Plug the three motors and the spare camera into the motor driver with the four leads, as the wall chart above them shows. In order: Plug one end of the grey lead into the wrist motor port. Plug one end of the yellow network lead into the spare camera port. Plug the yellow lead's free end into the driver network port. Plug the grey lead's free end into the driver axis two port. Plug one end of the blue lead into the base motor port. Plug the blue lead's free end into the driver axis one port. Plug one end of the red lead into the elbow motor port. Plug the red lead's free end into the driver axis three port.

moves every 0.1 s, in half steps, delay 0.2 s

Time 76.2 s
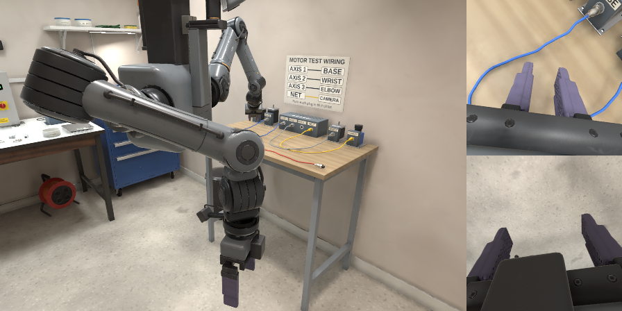C520 R501615366500600500463500407094e436512359 L523601672500571571600499501030e500480611

L403514479500460500500
L403516479501462502500
L405516478501462502500
L405518478500462500500
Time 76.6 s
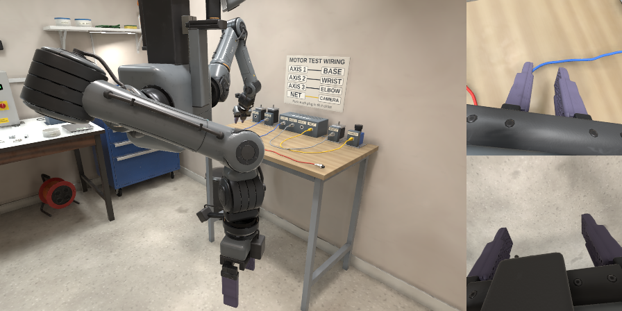C520 R501615366500600500463500407094e436512359 L502604667479571567595499531030e500481612

L408520476498462501500
L421522477498462501500
L437522480500464500500
L455520483500470500500
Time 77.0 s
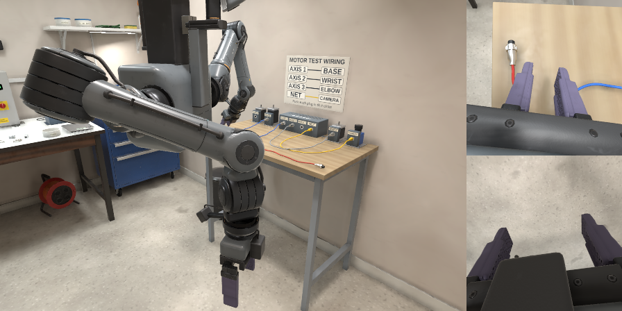C520 R501615366500600500463500407094e436512359 L482608662460571558582500557030e500485615

L471518487501478502500
L487510494
L496502498500498500500
hold
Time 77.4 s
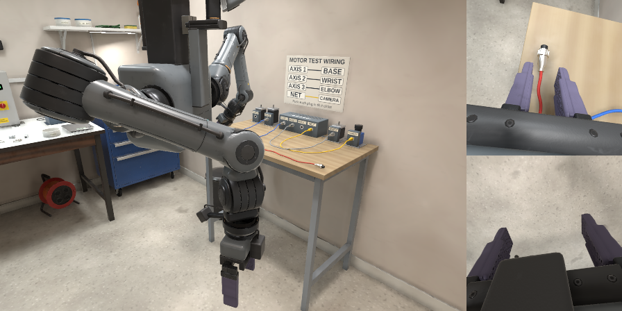C520 R501615366500600500463500407094e436512359 L475612659451571551572500570030e501489618

hold
L488506514
L475512529
L476518526
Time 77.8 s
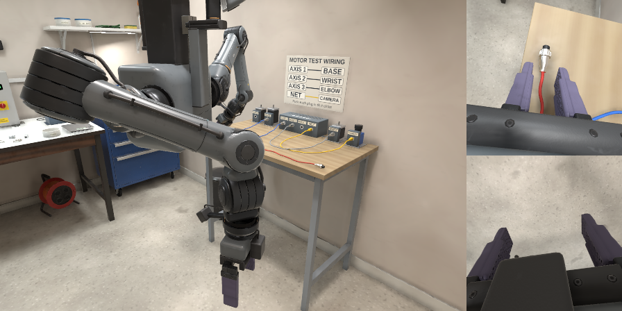C520 R501615366500600500463500407094e436512359 L473612660451571551572500570030e501489618

L482522517
L492520510
L498516504
L498512501
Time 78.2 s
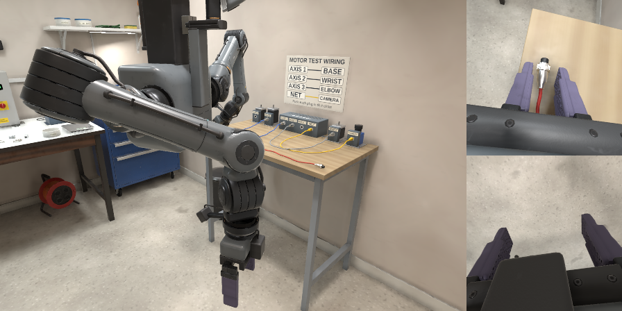C520 R501615366500600500463500407094e436512359 L470617664451571551572500570030e501493621

L498510501
L498508501
L500506500
L500506500
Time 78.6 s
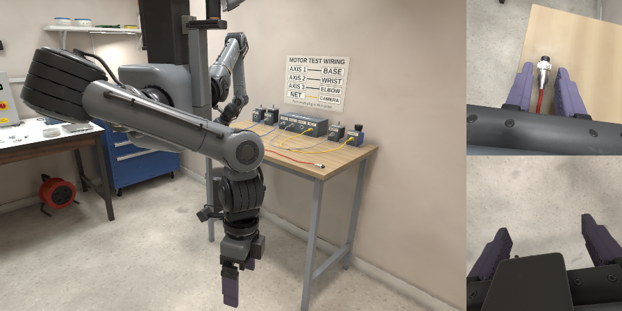C520 R501615366500600500463500407094e436512359 L469619665451571551572500570030e502495623

hold
L500504500
L500504500500500500470
hold
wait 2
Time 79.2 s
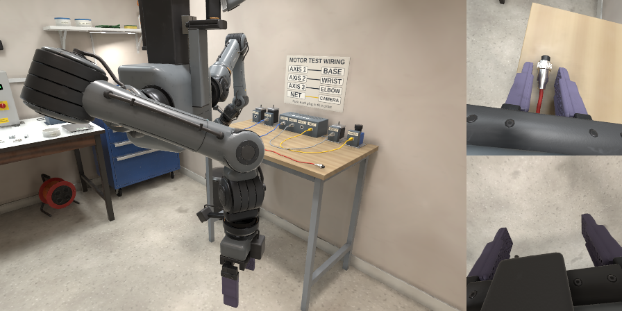C520 R501615366500600500463500407094e436512359 L469619665451570551572500570030e502496623

hold
hold
hold
hold
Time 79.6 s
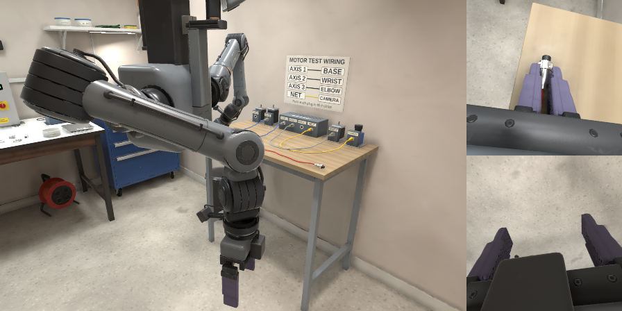C520 R501615366500600500463500407094e436512359 L469619665451570551572500570014e502496623

L502492503499510498500
L506480506499518498500
L514468515500526500500
L523462526500534500500
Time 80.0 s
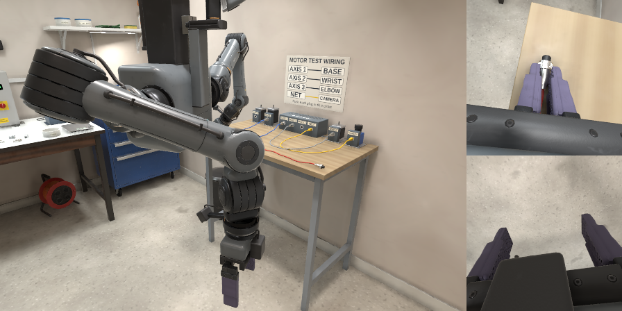C520 R501615366500600500463500407094e436512359 L470618665454571553575500566014e501493621

L535460542500538500500
L544464553499538498500
L549472559499538498500
L553478561500538500500
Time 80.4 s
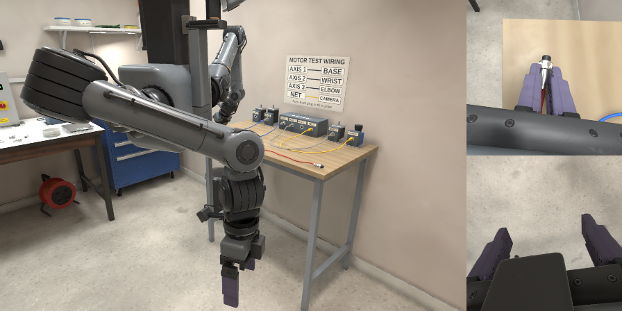C520 R501615366500600500463500407094e436512359 L476610672469571563589500545014e498484616

L556484562500538500500
L556490562499538498500
L556494562499538498500
L555496560500538500500
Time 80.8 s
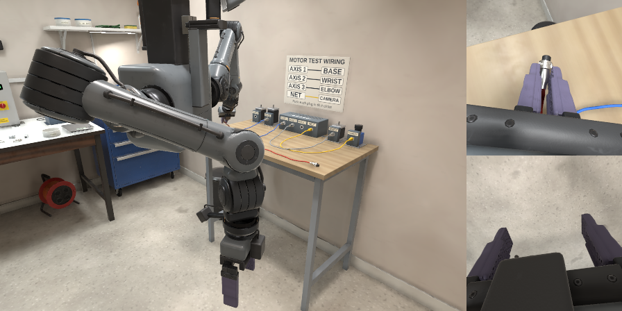C520 R501615366500600500463500407094e436512359 L488606686488571569598500517014e495483615

L557498559500538500500
L557502559500538500500
L556504558500538500500
L557506557499538498500
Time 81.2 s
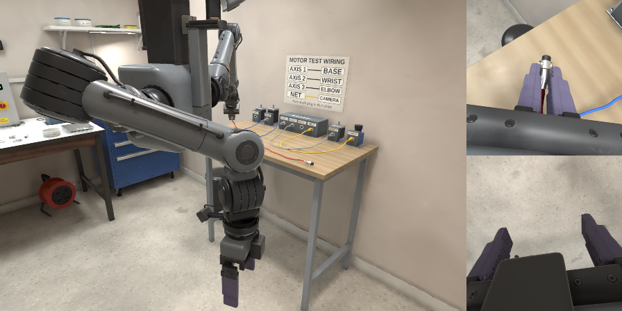C520 R501615366500600500463500407094e436512359 L500605700508572569599500488014e494487619

L557508557499538498500
L556510555500538500500
L557512552500538500500
L558514549500538500500
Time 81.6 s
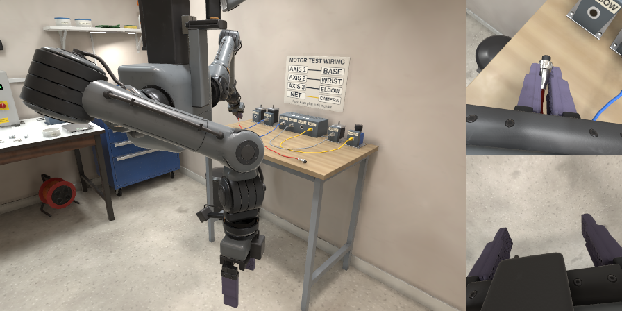C520 R501615366500600500463500407094e436512359 L513606712528572564592500460014e494496625

L552514544500536500500
L544512534499536498500
L532510523499530498500
L521508515500520500500
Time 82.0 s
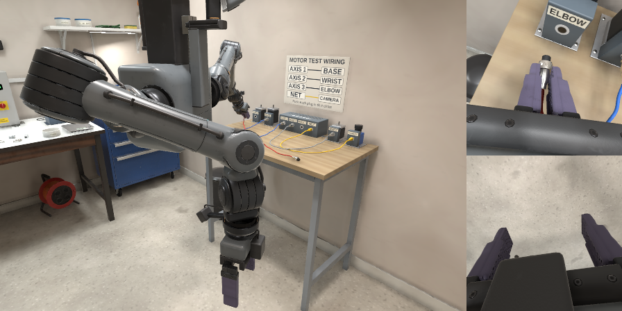C520 R501615366500600500463500407094e436512359 L525609723544572553577500436014e495509632

L511504507500510500500
L504502502
hold
hold
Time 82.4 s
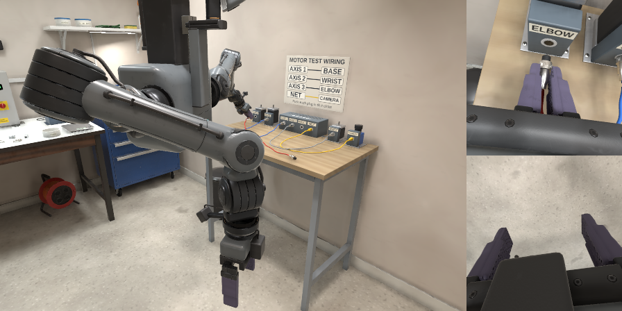C520 R501615366500600500463500407094e436512359 L529610726551572546567500426014e495515634

hold
hold
L506498506
L512496512
L514498512
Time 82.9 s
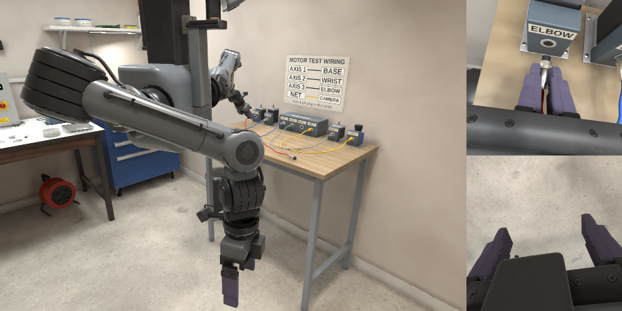C520 R501615366500600500463500407094e436512359 L529610726551572546567500426014e495515634

L512500512
L510500508
L510498508
L511498510
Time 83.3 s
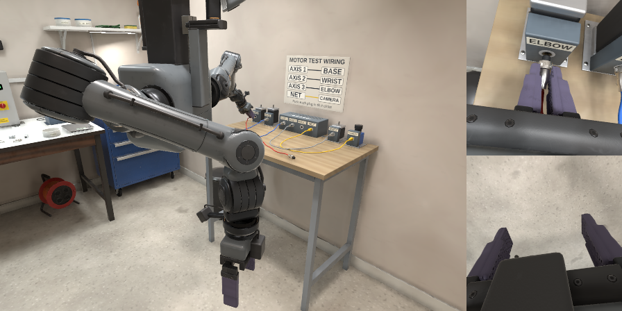C520 R501615366500600500463500407094e436512359 L532610729551572546567500426014e495517634

L512496512502500499500
L515496514503500498500
L517494518
L520492518
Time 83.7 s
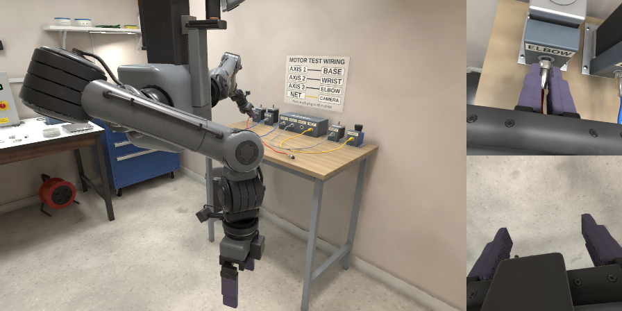C520 R501614366500600500463500407094e436512359 L533610730551573546567500426014e495518635

L520490518505500497500
L517490518
L517490518504500495500
hold
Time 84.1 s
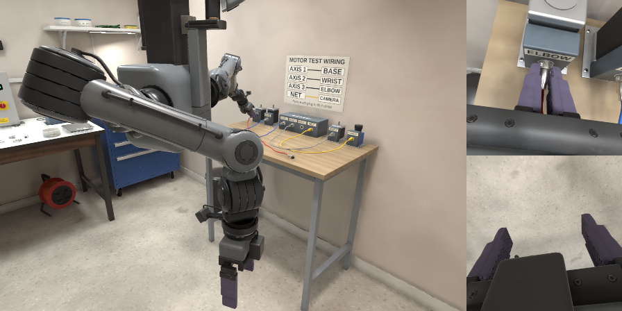C520 R501614365500600500463500407094e436512359 L534610730551573546567500426014e496519635

hold
L516490516504500495511
L511494510
L505500504504500495517
L504500502
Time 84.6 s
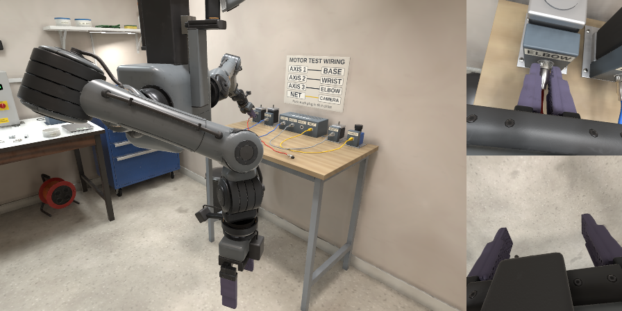C520 R501614366500600500463500407094e436512359 L534610730551573546567499426014e496519635

L501502502503500498500
hold
hold
hold
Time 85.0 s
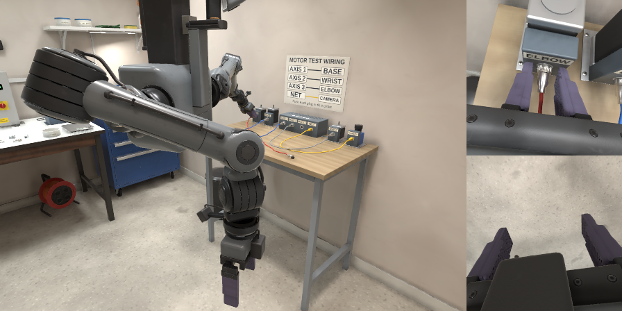C520 R501615366500600500463500407094e436512359 L534610731552571547567500426031e496520635

hold
hold
L496488493500508500500
L492472484500516500500
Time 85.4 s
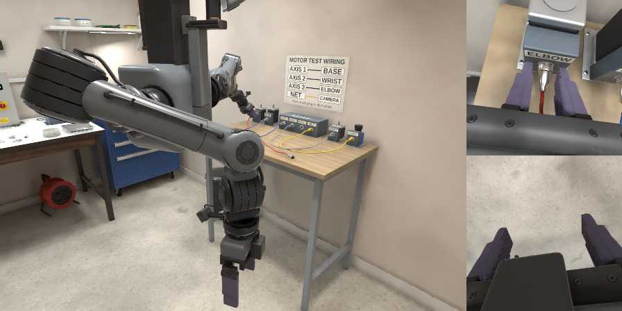C520 R501615366500600500463500407094e436512359 L534610731552571547567500426031e496520635

L492464463500524500500
L496464442500532500500
L505470415500536500500
L512478395498536501500
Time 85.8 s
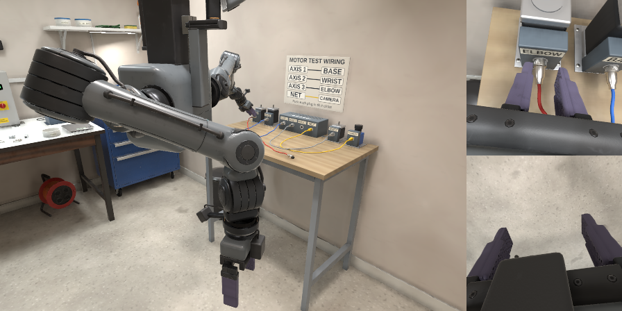C520 R501615366500600500463500407094e436512359 L533604725558571540556500417031e493514634

L518486386497536499500
L523492386499536498500
L524498385500536500500
L526500384498536501500
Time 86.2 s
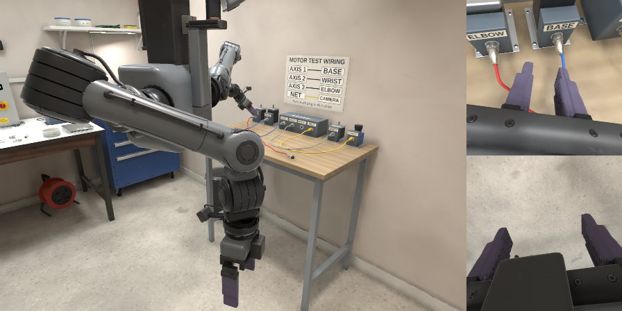C520 R501615366500600500463500407094e436512359 L536600702567571523532500405031e496502629

L527502386497536499500
L525502387497536499500
L526504384498536501500
L527504386500536500500
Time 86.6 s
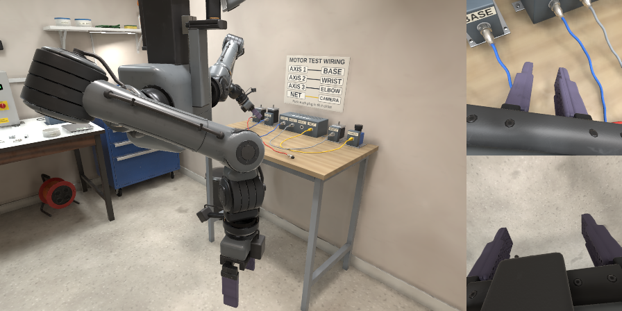C520 R501615366500600500463500407094e436512359 L541600677571571504506500400031e500496624

L527506386500536500500e531484477
L525508387498536501500
L525508387498536501500
L525508387498536501500
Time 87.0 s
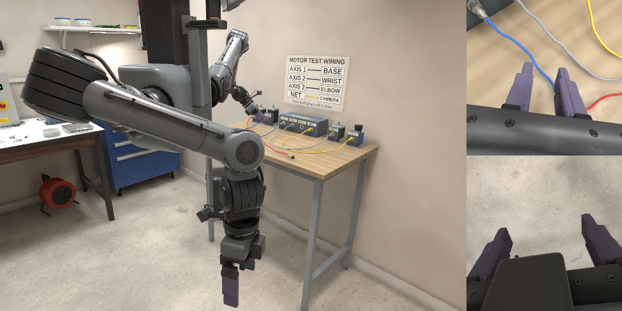C520 R501615366500600500463500407094e436512359 L547601652569571486480501402031e506491618

L525508387498536501500
L524510388498536501500
L525510390499536498500
L523512391500536500500e534494475
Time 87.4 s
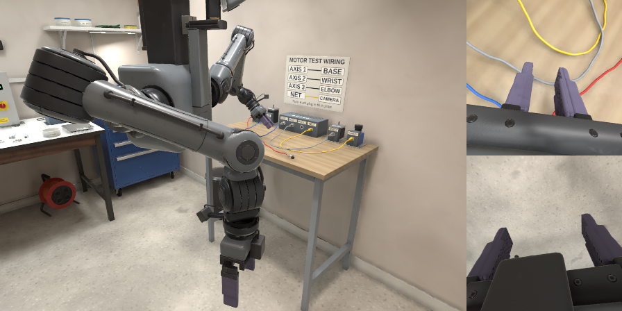C520 R501615366500600500463500407094e436512359 L553603627562571468454500411031e512488613

L521512392500536500500e536496471
L521514392498536501500
L521516392498534501500
L518514394500534500500
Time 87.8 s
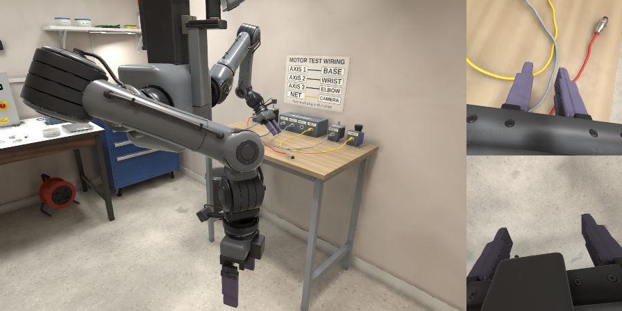C520 R501615366500600500463500407094e436512359 L558605603552571452432500427031e519487607

L513516408500534500500
L509518425500534500500e534510482
L502518445500528500500
L497516464500520500500
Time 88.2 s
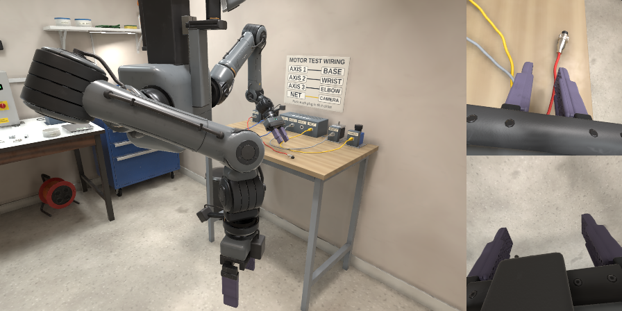C520 R501615366500600500463500407094e436512359 L561609581537571440415500447031e525488603

L497510483
hold
hold
L500498500
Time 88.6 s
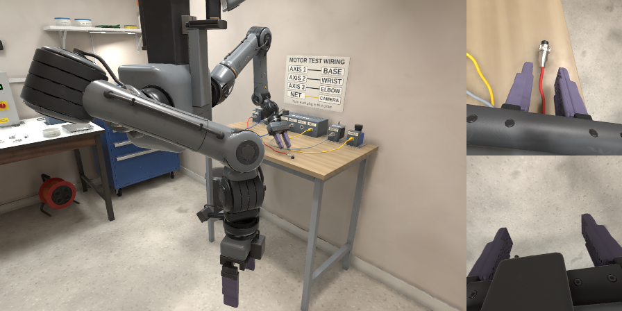C520 R501615366500600500463500407094e436512359 L561612574530571436409500458031e528490602

L502500496
L511506479e495502508
L519510465e490506515
L519516465500496500500e497512514
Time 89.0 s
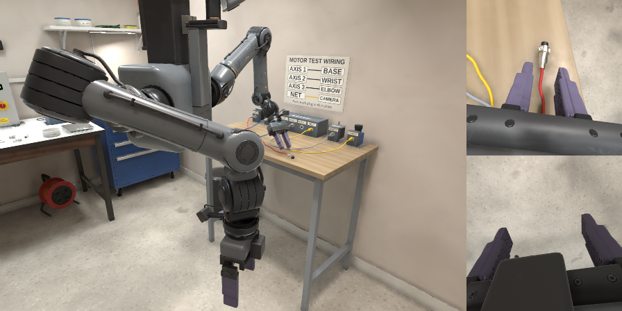C520 R501615366500600500463500407094e436512359 L562612573530571436409500458031e527490603

L515520475
L509520483500496500500
L505516492500496500500
L502514499
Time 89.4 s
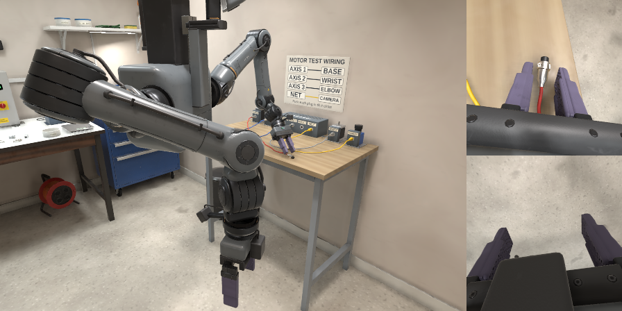C520 R501615366500600500463500407094e436512359 L566616566531571437410500456031e528493605

L500512500
L500508500
L500506500
L500506500
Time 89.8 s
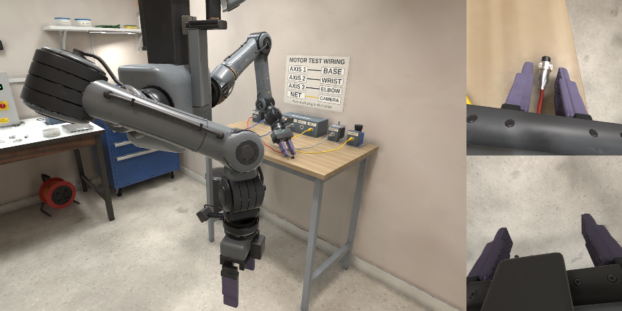C520 R501615366500600500463500407094e436512359 L566619566532571437411500455031e529496607

hold
L500504500500500500470
hold
hold
hold
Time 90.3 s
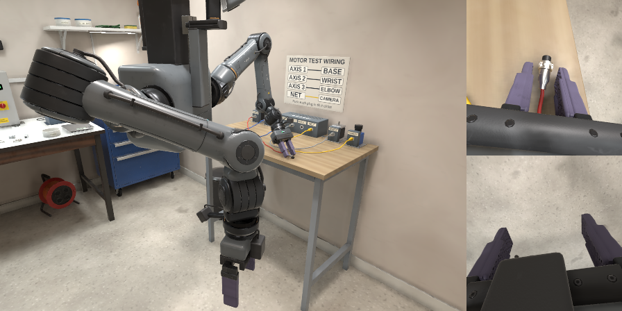C520 R501615366500600500463500407094e436512359 L566619566532571437411500455030e529496607

hold
hold
hold
hold
L501494502501492502500
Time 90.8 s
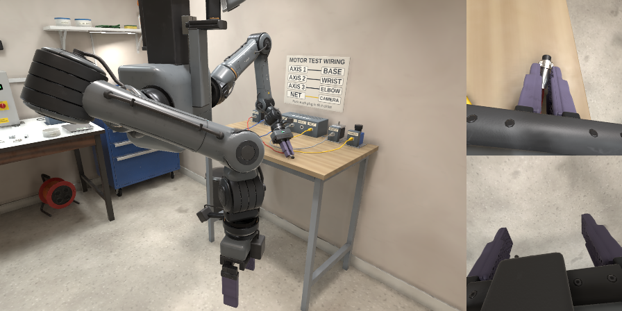C520 R501615366500600500463500407094e436512359 L566619566532571437411500455013e529496607

L503482505501484502500
L507470515500474500500
L509464527500466500500
L510460543500464500500e474462488
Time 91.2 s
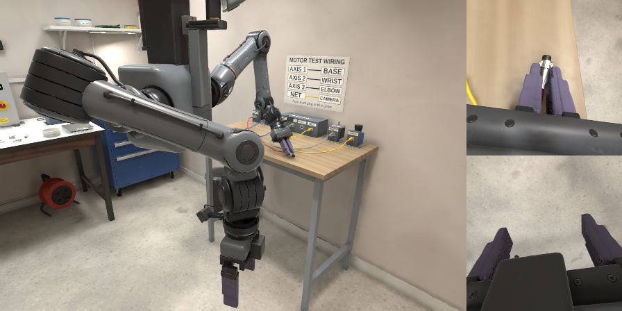C520 R501615366500600500463500407094e435512359 L567616568539571441417500445013e526492606

L512460556500464500500e461464498
L514466566500464500500e448470510
L514472571500464500500
L514478571502464499500
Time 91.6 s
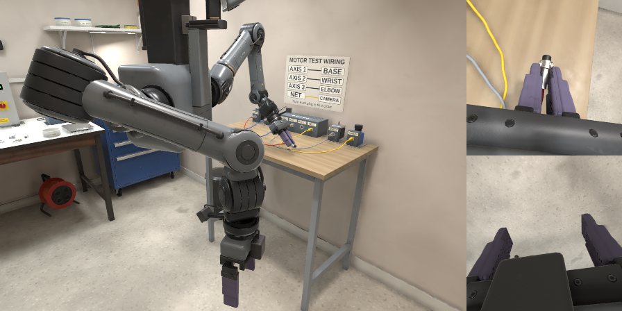C520 R501615366500600500463500407094e436512359 L569607580553571454435499424013e517484606

L515482572502462499500
L516486574500462500500
L515488575501464502500
L516490577501464502500e496492493
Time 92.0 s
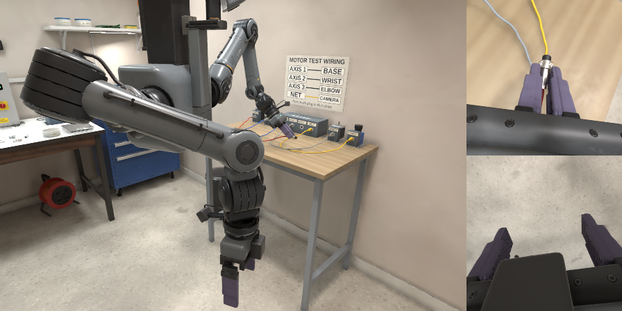C520 R501615366500600500463500407094e435512359 L572603596564571471460500409013e511481606

L517492576500464500500e500496496
L517496576500464500500e502498499
L517498576500462500500
L519500575503462501500
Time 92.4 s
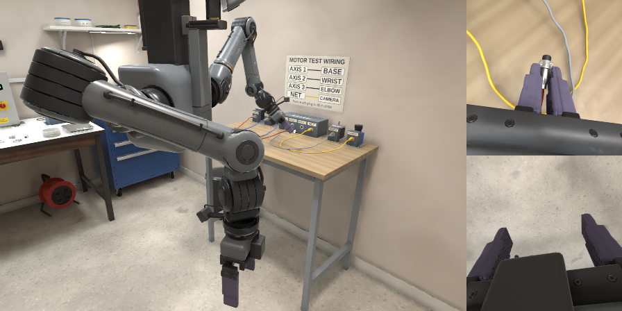C520 R501615366500600500463500407094e436512359 L576601613569572490486499401013e511480605

L520502572503464501500
L521506574500464500500
L521508574500464500500e517512501
L524510572501462502500e522514498
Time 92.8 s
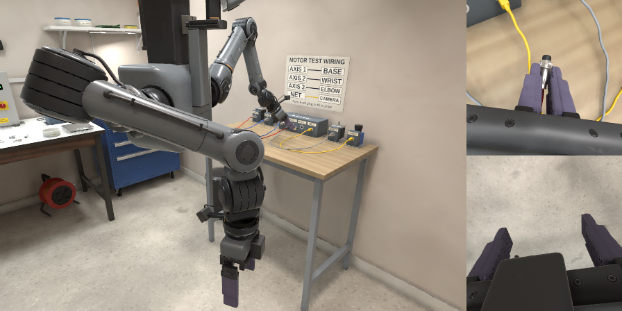C520 R501615366500600500463500407094e436512359 L580602630569572510515499401013e512481606

L525514569501462502500e523518503
L527518565500464500500e526524508
L531522563500464500500
L529524552501462502500
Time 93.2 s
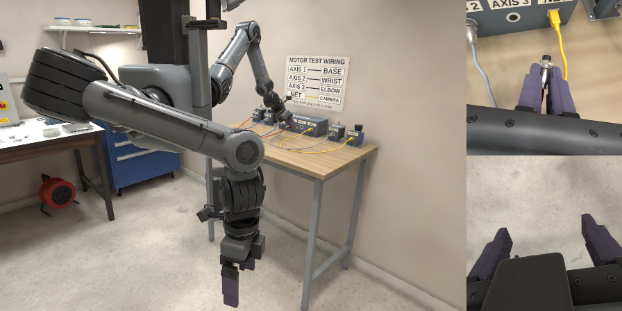C520 R501615366500600500463500407094e436512359 L586605645563572528541499409013e517485607

L524520539501464502500
L518516526500472500500
L513512518500480500500
L506506510500488500500
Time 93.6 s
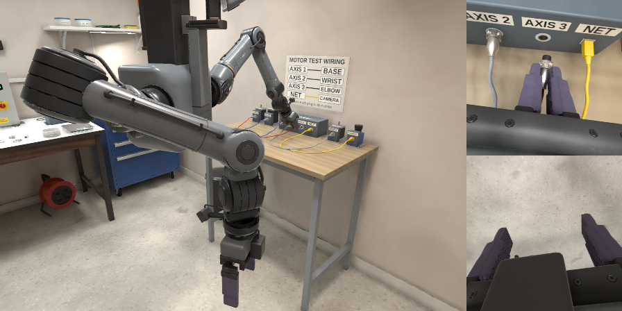C520 R501615366500600500463500407094e436512359 L592610655554573543563499423013e522492609

hold
hold
hold
L508498505
L513498511
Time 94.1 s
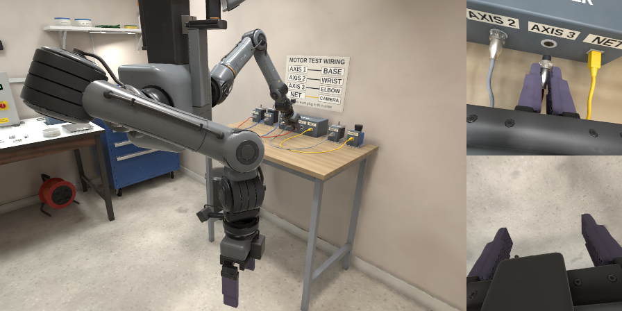C520 R501615366500600500463500407094e436512359 L592610656551573546567499426013e523493610

L512498512
L508500509
L510500508
L510500508
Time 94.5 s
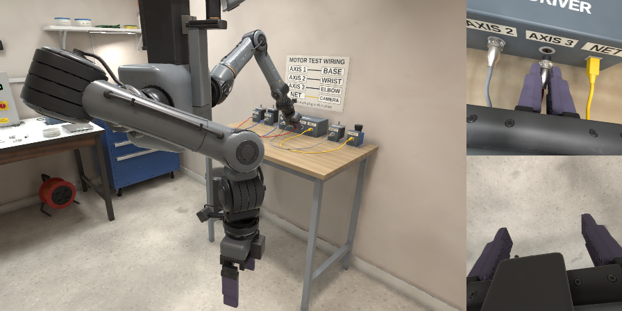C520 R501615366500600500463500407094e436512359 L595610658551573546567499426013e523494610

L511498510
L512498512502500499500
L514496512
L518492515503500498500
